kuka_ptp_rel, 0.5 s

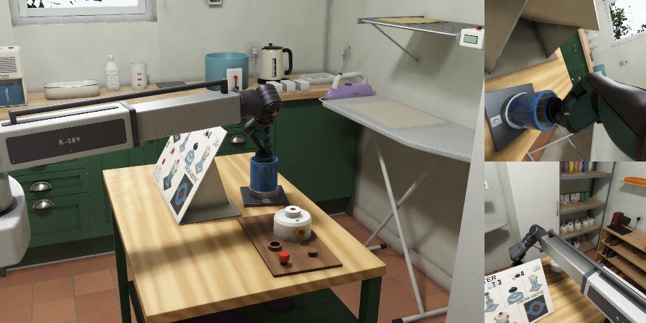R joints -2 92 261 43 -75 -110, 847 154 173, 44 9 -89, -15 99 3, 1, tips 15 31 122, 16 62 122, 7 32 70, -8 29 64, -17 31 56. Torso joints 677. Base. Camera 113 -1201 690, 41 84 -34, 90 -44 0

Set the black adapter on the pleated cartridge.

PTP_REL {A1 0.01, A2 -0.54, A3 0.1, A4 0.10, A5 0.39, A6 -0.38}
GRIP(0.0)
